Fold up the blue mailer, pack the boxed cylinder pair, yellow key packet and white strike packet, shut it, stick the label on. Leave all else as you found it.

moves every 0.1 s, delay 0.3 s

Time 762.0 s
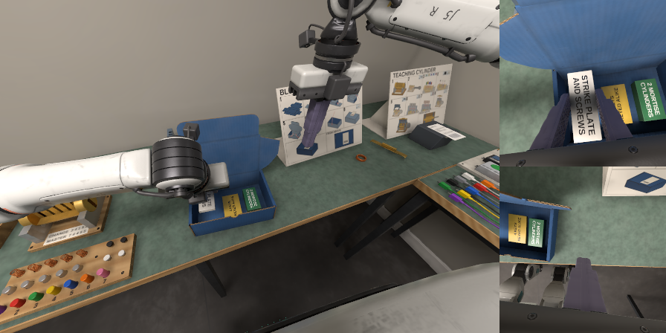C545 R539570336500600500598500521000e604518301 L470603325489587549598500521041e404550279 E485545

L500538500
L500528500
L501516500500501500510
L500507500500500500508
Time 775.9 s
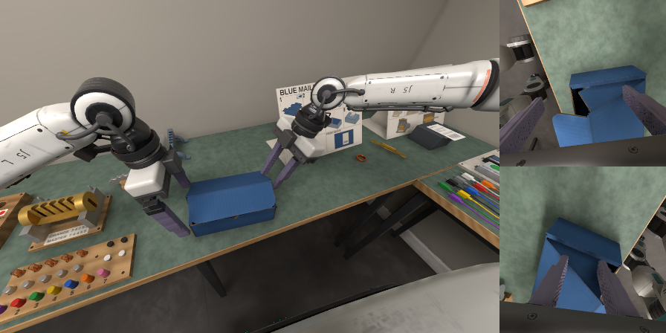C545 R516600333462592493544511411048e607523301 L464597309512599503479500598127e392550270 E485545

L506510513497500498481
L498510510502500499500
L498509507507500501471
L499511503507500502500
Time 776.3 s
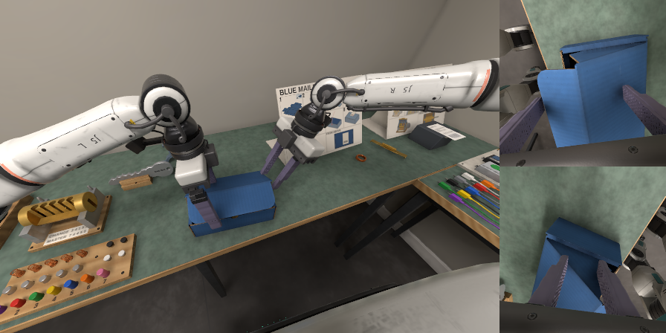C545 R516600332461592493544511411048e606523301 L479599314512599499479503598128e406550280 E485545

L499510502506500501490
L498507505507500501490
L498507505508500502490
L497506506508500502496
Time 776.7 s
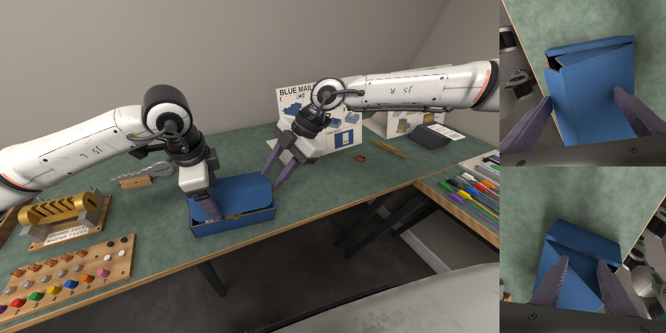C545 R517600332462592492544511411047e606523301 L478601318509599512479490597095e405551279 E485545

L497505506507500501500
L498503505504500501503
hold
hold
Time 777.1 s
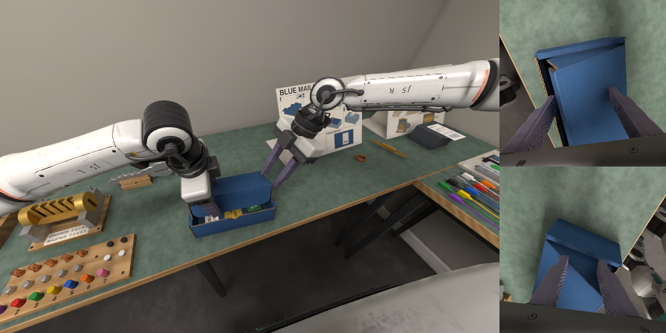C545 R517600332462592492544511411047e606523301 L478603320507597524480478595085e404551278 E485545

L500500500501500499497
hold
L500501501500500500500
hold
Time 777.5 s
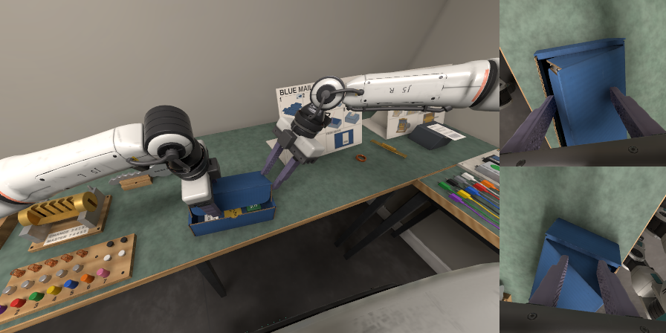C545 R517600332462592492544511411047e606523301 L477603320506596526480475595088e403551278 E485545

L500501500
hold
R501499501
R508491503 L501502500497500499500
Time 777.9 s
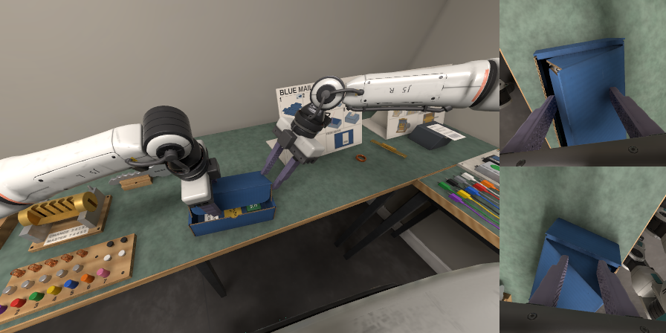C545 R517600332462592492544511411047e606523301 L477603321507596527480475595086e403552278 E485545

R515482506 L501502499495501499497
R518478508 L502504498494501499500
R520479508500499499521 L502505497493500498508
R530483507500499497500e513496487 L502506495492500497500
R541488507501500496500e517498483 L502507495491501498504
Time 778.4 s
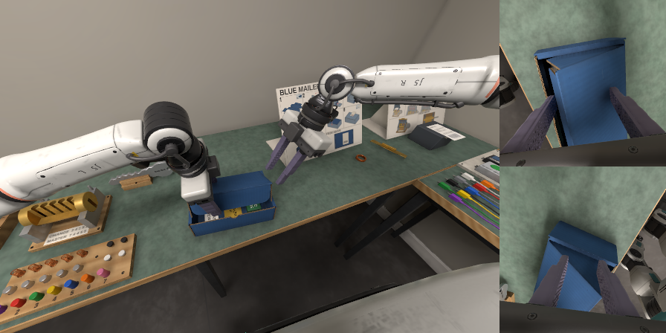C545 R521595334462592492544511411047e608522299 L477603321507597523480479596086e404552278 E485545

R548494506501500495500 L502507494490501498500
R552498506501500494500 L502506495491501498519
R553501506501500493500 L502507494491501498500
R552501506501500493500 L502505494492500498500
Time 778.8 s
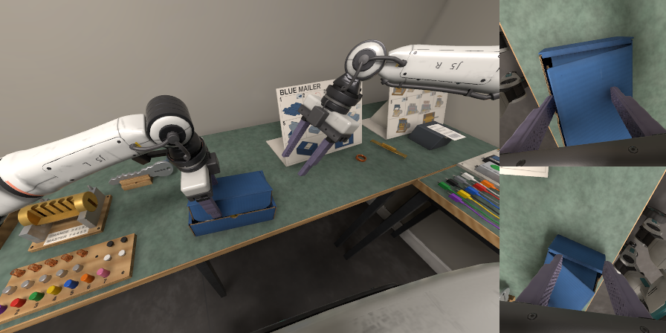C545 R536588337466594493545510411068e615521293 L478604319509599514479488597090e405552279 E485545

R552501506501500493500 L502507492493500498500
R553500504501500493500e513507483 L502507491494500499500
R553500499501500494500e514509480 L502509491
R552500493501500494500e516514476 L502511494498500499503
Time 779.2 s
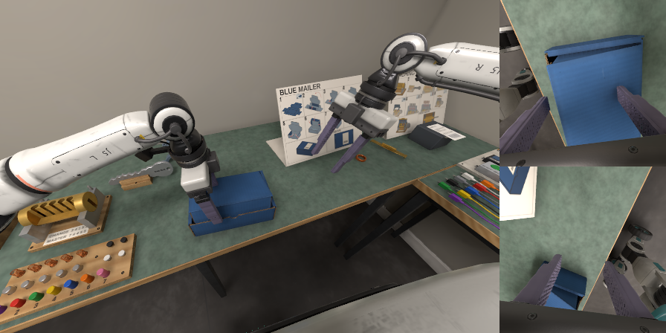C545 R559588339474596495546508411068e623526285 L478605317512599504479498598110e406553279 E485545

R551501486501500493500 L502511495499500499500
R549500481501500493500 L501508497500501500500
R549500479501500493500 L501506497
R549501479501500493500
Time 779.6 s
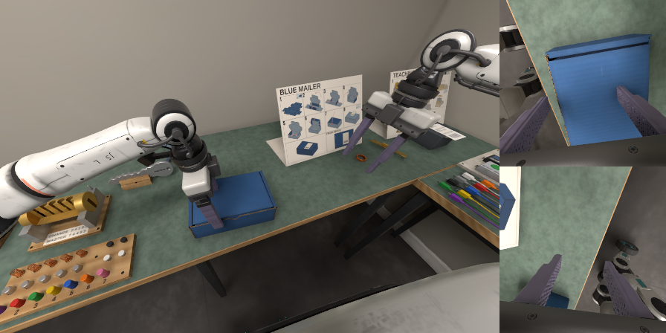C545 R579588338481598496546506411068e629531275 L479608315512599501479501598109e406554279 E485545

R549501479501499493500
R547503479501499493500
R541513482501500493500
R532521486501500494500
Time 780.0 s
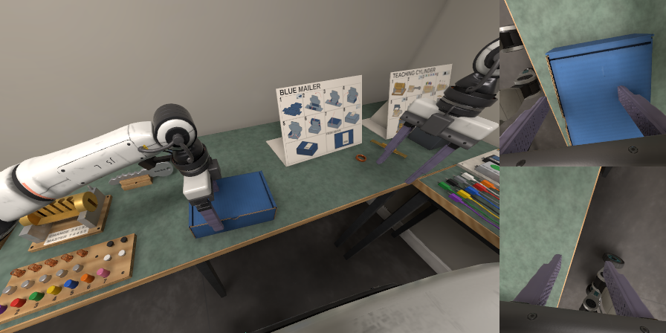C545 R603588327491600499547503412068e635542263 L479609315512599503480499598112e405555279 E485545

R518515493500500496500
R506505498
hold
hold
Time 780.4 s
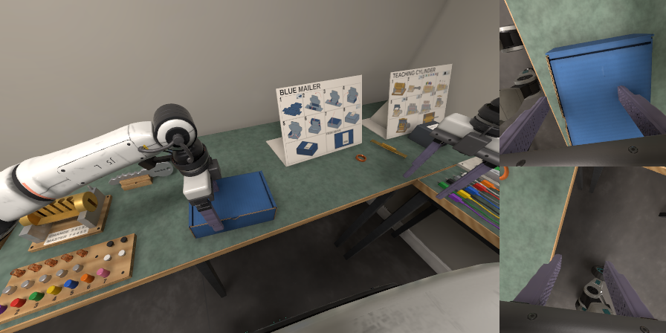C545 R619594320499600501547501412068e636552252 L479609315512599503479499598112e405555279 E485545

L499482497
L496461493
L486458484
L476468473e474480485
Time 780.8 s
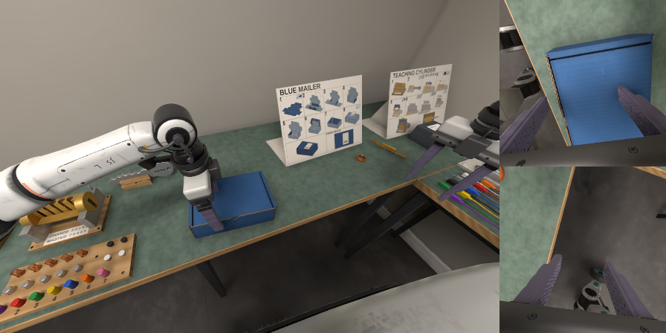C545 R620594319500600500547500412068e637552251 L479608315512599503480500598112e406555279 E485545

L470476466e468479478
L470483465e467486474
L481491478
L494497492
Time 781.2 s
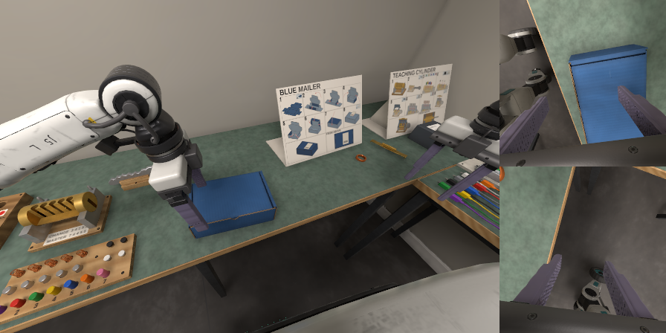C545 R620594319500600500547500412068e637552251 L471592306512599502480500598112e399547276 E485545

hold
hold
hold
B500500503
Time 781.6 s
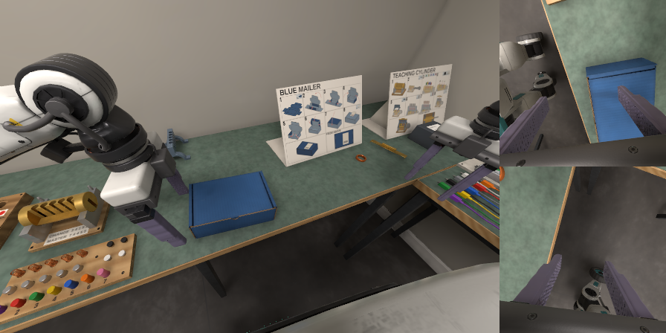C545 R620594319500600500547500412068e637552251 L465589299512599502480501598112e390543269 E485545

B501500510
B501500517
B501500524
R499500501 L499500500500499500500 B502500531
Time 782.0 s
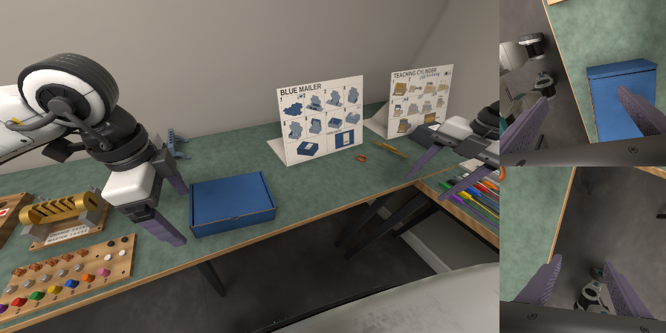C545 R620594319500600500547500412068e637552250 L465589299512599501480501598112e391543269 E485545

B502500537
B503500543
B503500549
B503500555
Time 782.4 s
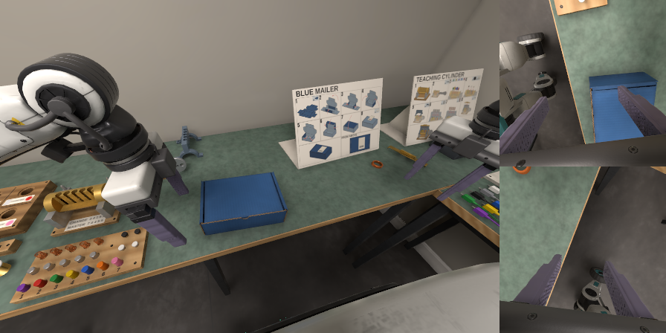C545 R619594320500600500547500412068e636552251 L465589299512599501480501598112e390543269 E485545

B503500560
L499500499 B504500565
R499500501 B504501569
B504501573
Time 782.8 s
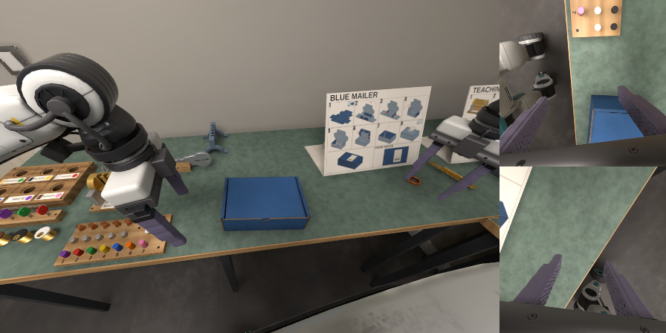C545 R619594320500600500547500412068e637552248 L464589299512599501479501598112e392543271 E485545

B505500576
B505500578
B505500580
B504501581
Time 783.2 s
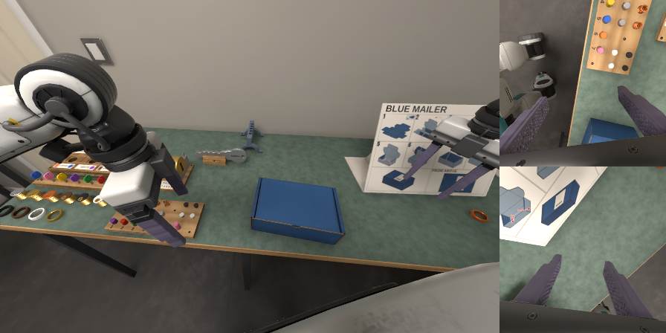C545 R619594320500600500547500412068e638552247 L464589298512599502479501598112e392543272 E485545

B504501582
B505500583
B505500583
B505500581
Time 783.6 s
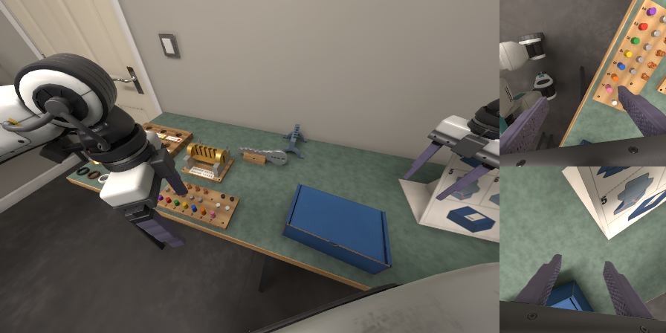C545 R619594320500600500547500412068e638552247 L464589298512599501479501598112e392543272 E485545

B505500579
B505500577
B504501575
B504501571
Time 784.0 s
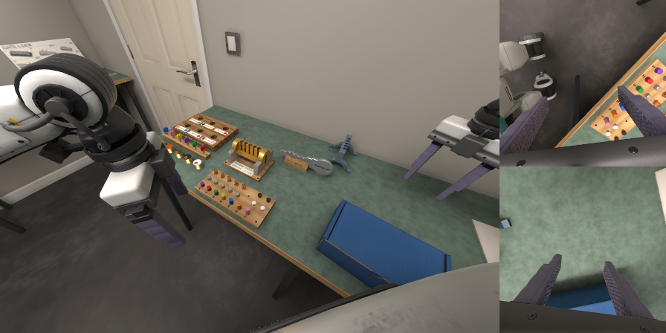C545 R619594320500600500547500412068e638552247 L464589298512599502479501598112e392543272 E485545

B504500567
B504500563
R501500500 B503500559
B503500553
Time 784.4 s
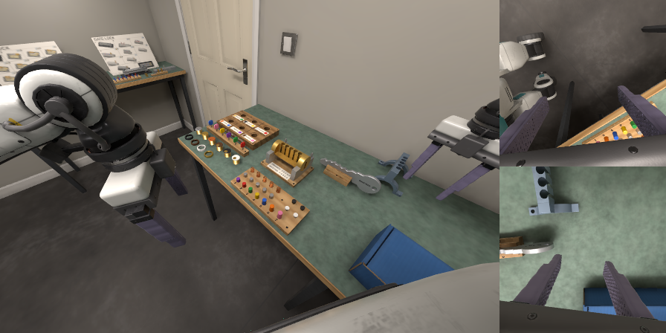C545 R619594320500600500547500412068e638552248 L464589298512599502479501598112e392543271 E485545

L500500500 B503500547
B502500541
B502500535
R501500499 B502500529
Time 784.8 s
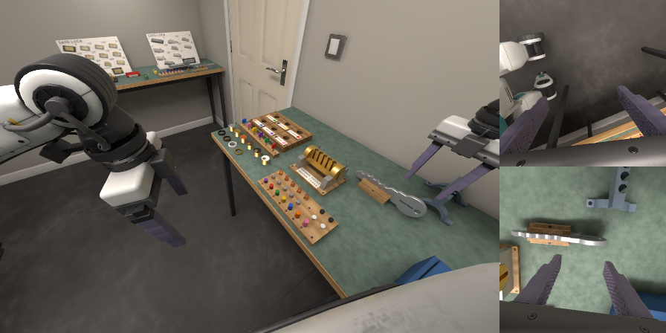C545 R619594320500600500547500412068e637552249 L464589298512599502479501598112e391543271 E485545

B501500522
L501500500 B501500515
R501500498 L501500500 B501500507
B498500500
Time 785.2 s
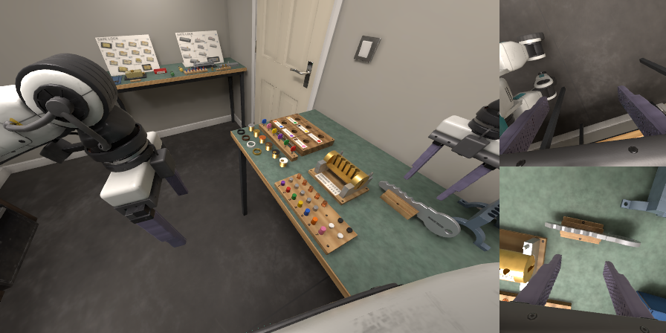C545 R620594320500600500547500412068e637552250 L464589299512599501479501598112e391543270 E485545

B491500491
B483501481
B474501470
L501499499 B465501461
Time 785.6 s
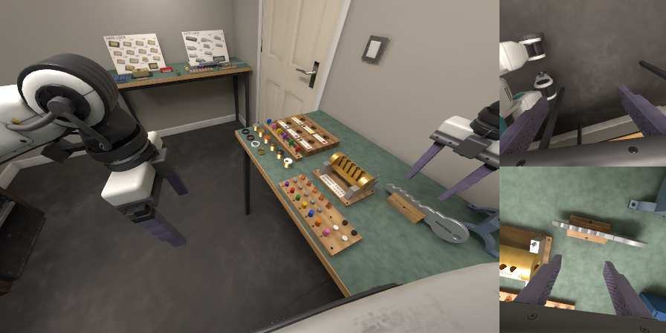C545 R620594319500600500547500412068e637552251 L465589299512599501479501598112e390543268 E485545

R501500499 B457502453
B450502445
R501499498 L500500499501501500500 B445503438
L501500500 B440504433
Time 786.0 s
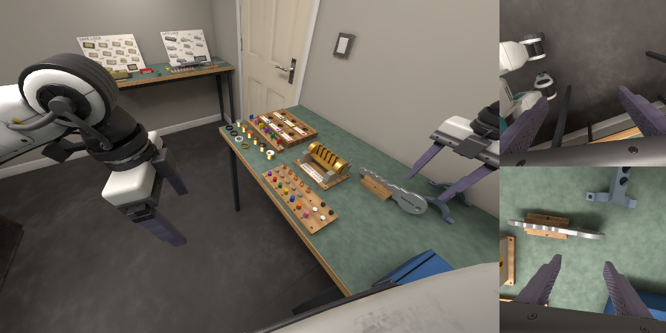C545 R620594319500600500547500412068e635552255 L465589299512599501479501598112e389543269 E485545

B436504429
B433504426
B432505424
B432505423
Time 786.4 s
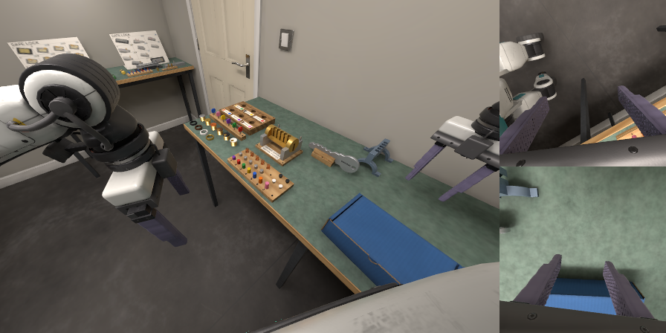C545 R620594319500600500547500412068e635553257 L465589299512599502480501598112e388543269 E485545

B433505425
B436505428
B439504431
B443504436
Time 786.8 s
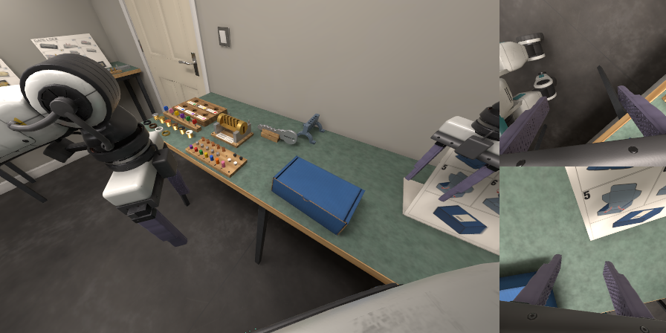C545 R620594319500600500547500412068e634553258 L465589299512599502480501598112e388543269 E485545

B449503443
B456502450
B463501458
R499501502 B471501467
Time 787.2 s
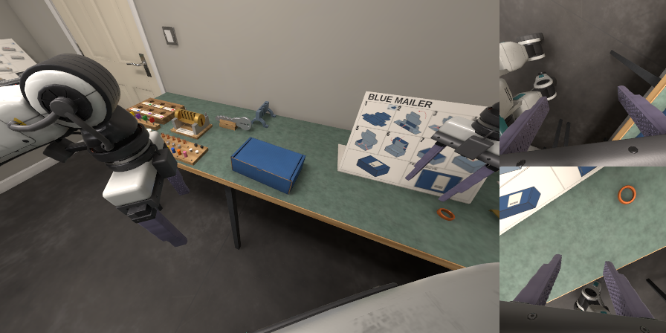C545 R620594319500600501547501412068e635553256 L465589299512599502480501598112e388543270 E485545

L499500500 B479500477
B488500487
R499500502 L499501501
L499501501
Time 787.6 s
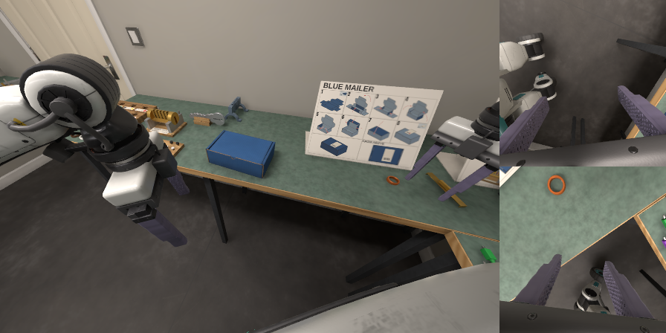C545 R620594319500600501547501412068e636553253 L465589299512599502480500598112e390543270 E485545

R499500501
hold
hold
hold
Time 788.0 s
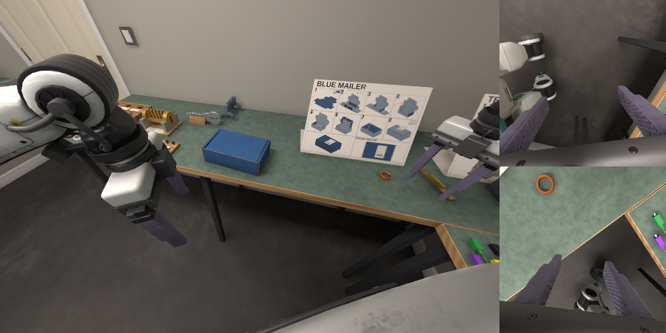C545 R620594320500600500547500412068e637552251 L465589299512599502480501598112e390543269 E485545

hold
R523502505505505500500e501502489
R546504510510510500500e502503478
R556505511512511500500
R556504512512511499500
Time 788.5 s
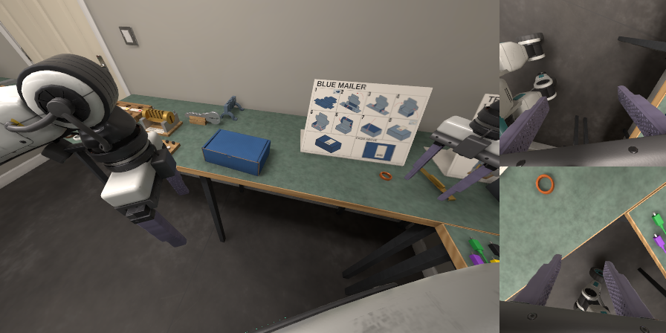C545 R620594319500600500547500412068e637552251 L465589299512599502480501598112e390543269 E485545

R555504512512512498500
R555504512512512498500e498510490
R556504512513511499500e498510493
R556505512513511499500e498509495
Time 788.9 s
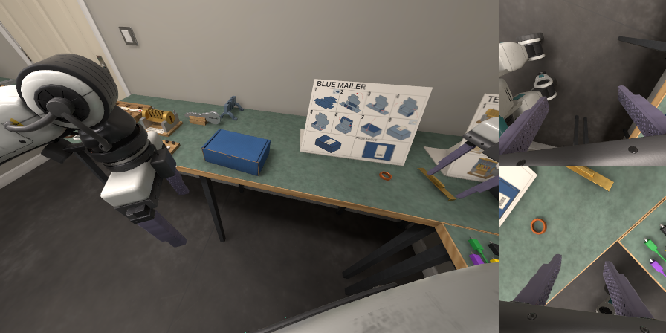C545 R642596324501599516533515407068e637554242 L465589299512599502480501598112e390543269 E485545

R556504508512512498500e499506497
R555502503512512498500e498507495
R554501492513512498500e498510490
R552499482513512499500e496513485
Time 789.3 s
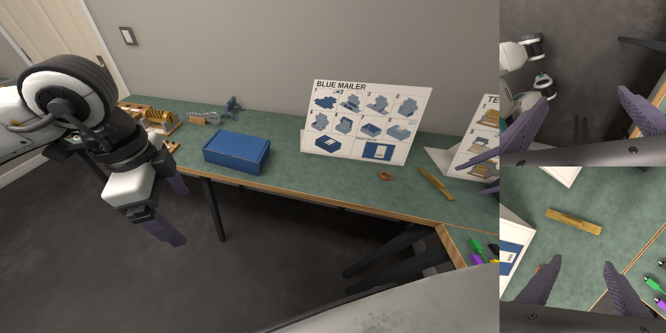C545 R666598328506594533517531407068e636558239 L465589299512599502480501598112e390543269 E485545

R551498475512512499500e495514485
R549498473512512498500e496512486
R549498472512512498500e496510488
R549497471512511499500e497507494
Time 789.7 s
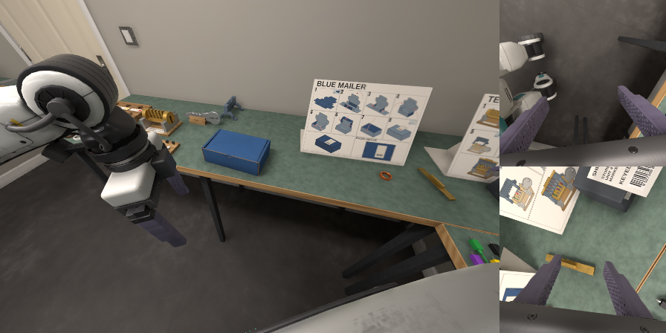C545 R689598325515587547501548412068e635561236 L465589299512599502480501598112e390543269 E485545

R548497472512511499500e498505498
R544498474511511499500e499502501
R528499484506508499500
R510499495502503499500
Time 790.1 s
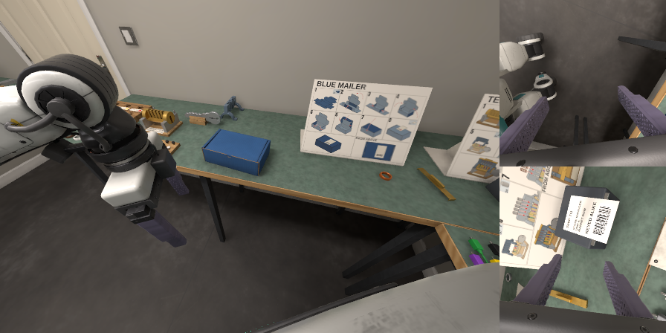C545 R711597312525577559488563423068e634565232 L465589299512599502480501598112e390543269 E485545

hold
hold
hold
hold
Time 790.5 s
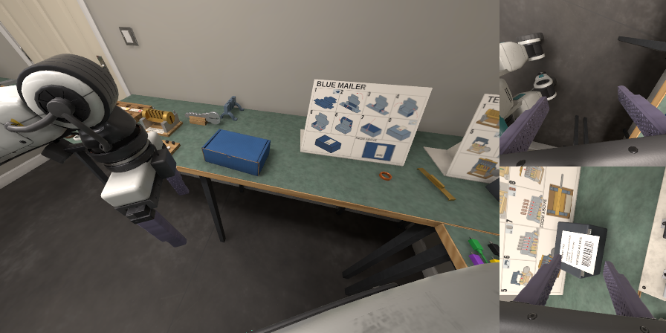C545 R723597305532570564481571432068e634565233 L465589299512599502480501598112e390543269 E485545

R508513511500501500500
R515525520
R514524521500501500500
R508517516
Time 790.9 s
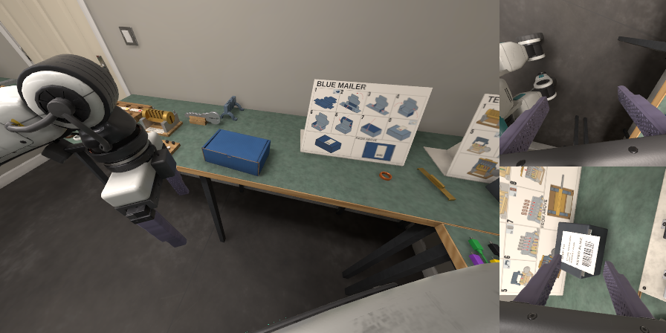C545 R723597305533570564481571432068e634565232 L465589299512599502480501598112e390543269 E485545

R503508509
hold
hold
R500500500500500500460
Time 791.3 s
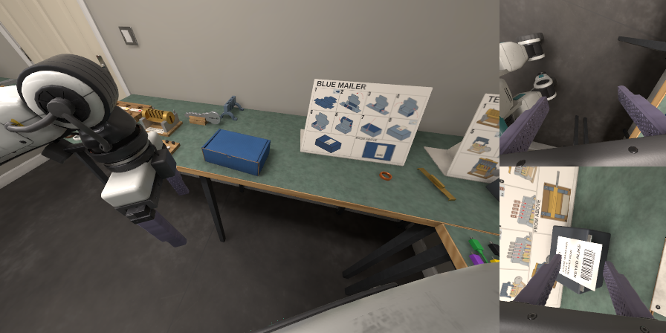C545 R728606312533570563480571432068e635562244 L465589299512599502480501598112e390543269 E485545

R500500500500500500460
R500500500500500500460
hold
R500500500500500500460
R500499502500500500460
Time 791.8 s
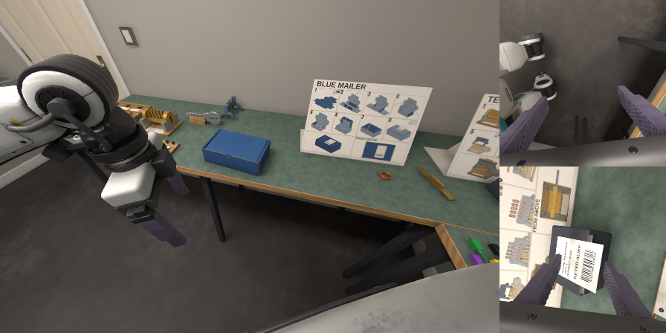C545 R728607313533570563480571432068e635561245 L465589299512599502480501598112e390543269 E485545

R501500504500500500472
hold
hold
hold
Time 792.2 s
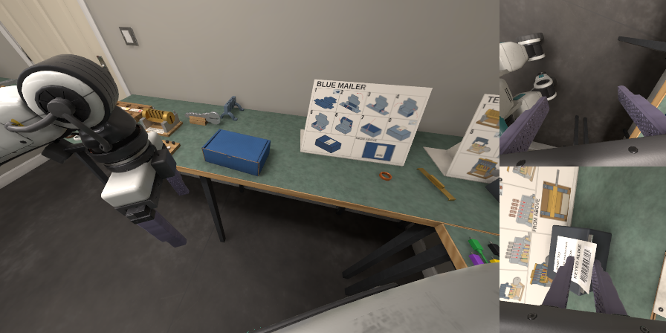C545 R728607313533570563480570432028e635561245 L465589299512599502480501598112e390543269 E485545

hold
hold
R500492500
R500481500
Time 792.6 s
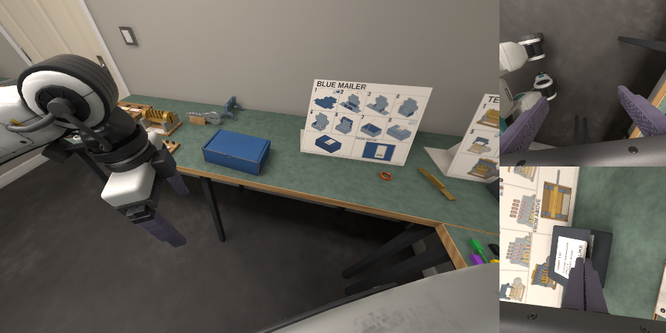C545 R728607314533570563480571432000e635561245 L465589299512599502480501598112e390543269 E485545

R500469499
R499463498
R498462494e501493495
R497464489
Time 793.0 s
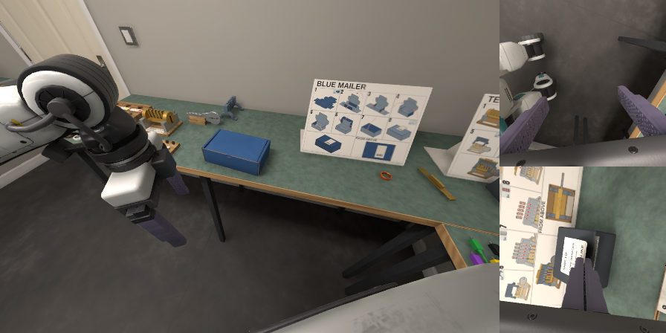C545 R728601313533570563480570432000e636559245 L465589299512599502480501598112e390543269 E485545

R496465486
R496468485
R498480490
hold
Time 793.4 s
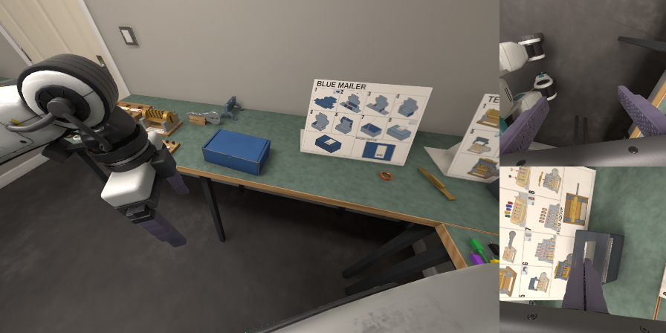C545 R727585310533570563480570432000e637555242 L465589299512599502480501598112e390543269 E485545

hold
hold
R485490508
R468483515500501500500
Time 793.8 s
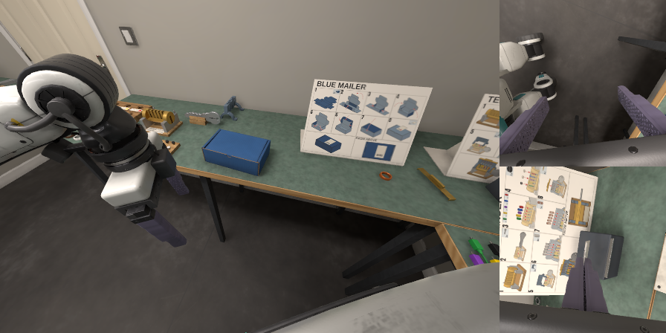C545 R726578306533570563480570432000e637553239 L465589299512599502480501598112e390543269 E485545

R458488519e494520481
R453497521500501500500e494521484
R451501523e494518487
R450501523500500501500
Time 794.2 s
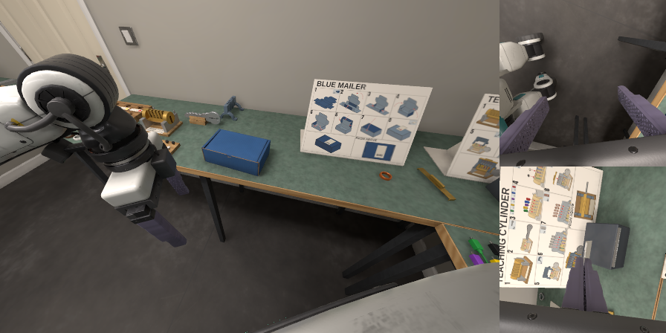C545 R718573311534570562479570432000e636556235 L465589299512599502480501598112e390543269 E485545

R450501523
R451501523500500501500e498505496
R451501523e499504501
R451500524500501501500e500501504
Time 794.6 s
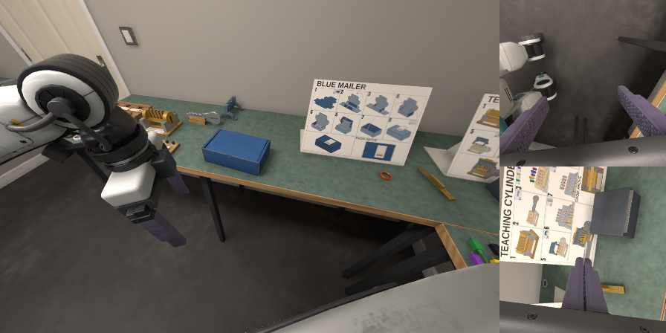C545 R696573321536570562479570432000e634564229 L465589299512599502480501598112e390543269 E485545

R451500523e502497506
R451501523e503495509
R451501523500500500500e504493512
R452500523e504491516
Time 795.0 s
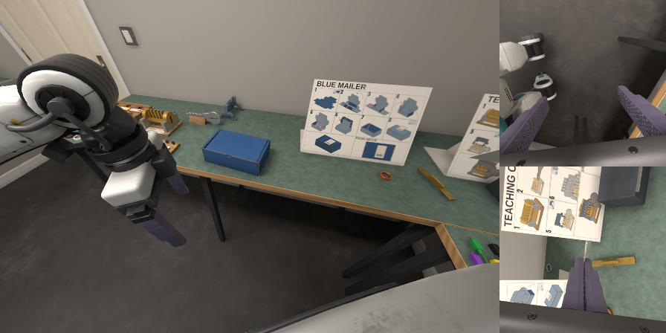C545 R675573332536570561477570433000e633565229 L465589299512599502480501598112e390543269 E485545

R452500523500500501500
R451499523500501501500
R451501523
R451500523
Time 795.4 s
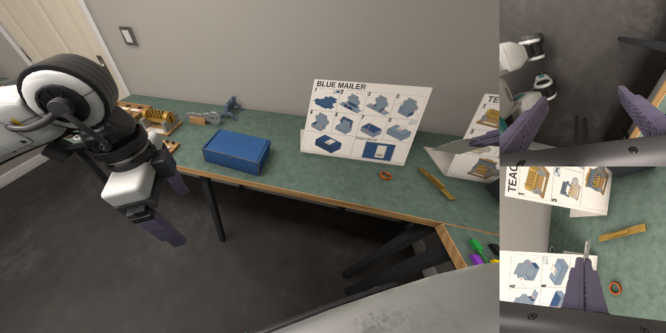C545 R654573342537570561477571433000e635562234 L465589299512599502480501598112e390543269 E485545

R452500523
R452500523501501500500
R451500523
R451500523
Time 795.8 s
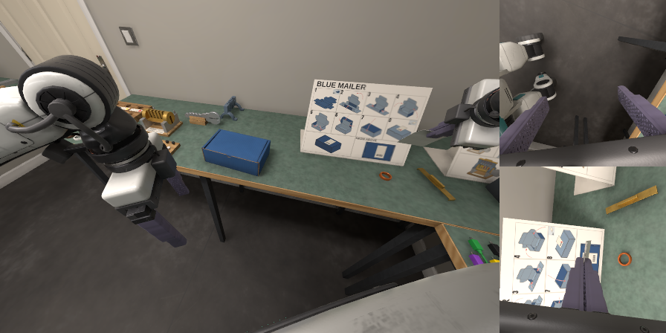C545 R632573353538570560476570433000e637553246 L465589299512599502480501598112e390543269 E485545

R452500523500500501500
R452500522499501501500
R451500522e474472545
R451500523e470473542
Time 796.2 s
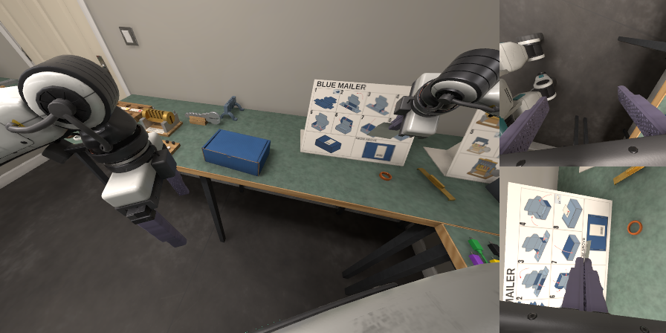C545 R611573363539570560475571434000e634541264 L465589299512599502480501598112e390543269 E485545

R451499521501500500500e467477539
R450500519e464482537
R449500515500500500500e462485534
R448499511e461487530
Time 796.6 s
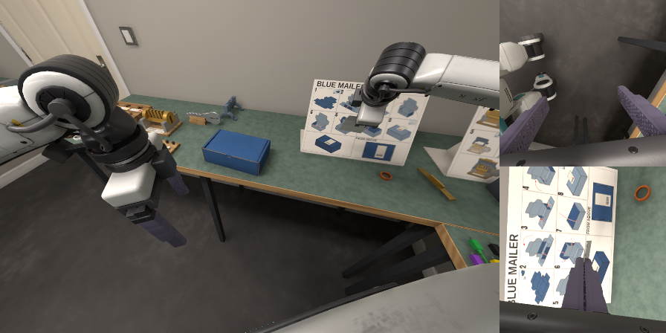C545 R590573374539570559474570434000e624528284 L465589299512599502480501598112e390543269 E485545

R447500507e459489527
R447500506
R447500506
R446500506
